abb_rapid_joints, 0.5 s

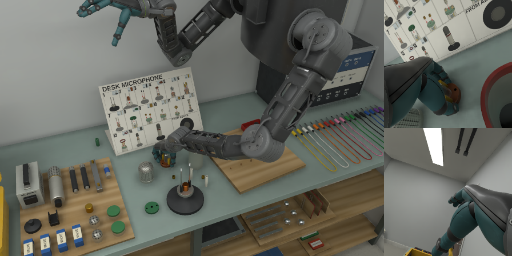R joints 36 15 -29 128 -6 -67 44, 583 -62 629, 76 30 -57, 61 -7 79, 96, tips 15 -12 123, 21 106 124, 4 106 125, -13 107 122. L joints 36 13 -86 72 45 -31 -6, 388 -97 15, 0 0 -100, -32 95 0, 45, tips 15 -15 125, 21 -75 125, 4 -76 125, -12 -68 122. Torso joints 603. Base. Camera 734 885 1009, -33 -71 -62, -91 41 2
T_ROB_R: MoveAbsJ [35.8,15.0,-29.1,127.5,-6.0,-66.9,44.1], vmax, fine, tool0;
T_ROB_R: g_MoveTo 96.0;
T_ROB_R: Set_thumb [15.0,-12.1,123.1];
T_ROB_R: Set_index [21.1,105.7,124.2];
T_ROB_R: Set_middle [4.0,106.3,125.3];
T_ROB_R: Set_ring [-12.5,106.7,121.6];
T_ROB_L: MoveAbsJ [35.7,13.2,-86.2,72.2,44.5,-30.6,-6.4], vmax, fine, tool0;
T_ROB_L: g_MoveTo 45.5;
T_ROB_L: Set_thumb [15.4,-14.6,124.5];
T_ROB_L: Set_index [21.4,-74.6,125.3];
T_ROB_L: Set_middle [3.6,-75.6,125.4];
T_ROB_L: Set_ring [-12.0,-68.5,121.8];
Set_torso [602.5];
Set_base [0.0,0.0,0.0];

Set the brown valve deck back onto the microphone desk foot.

T_ROB_R: MoveAbsJ [35.8,15.0,-29.2,127.5,-6.0,-66.8,44.2], vmax, fine, tool0;
T_ROB_R: Set_thumb [14.9,-12.0,123.1];
T_ROB_L: MoveAbsJ [38.7,22.2,-83.9,89.5,43.0,-39.4,-0.8], vmax, fine, tool0;
T_ROB_L: g_MoveTo 30.6;
T_ROB_L: Set_thumb [16.2,-30.1,122.5];
T_ROB_L: Set_index [21.0,-65.2,123.5];
T_ROB_L: Set_middle [3.9,-70.1,124.2];
T_ROB_L: Set_ring [-12.1,-68.4,121.8];
Set_base [-0.1,0.0,0.0];
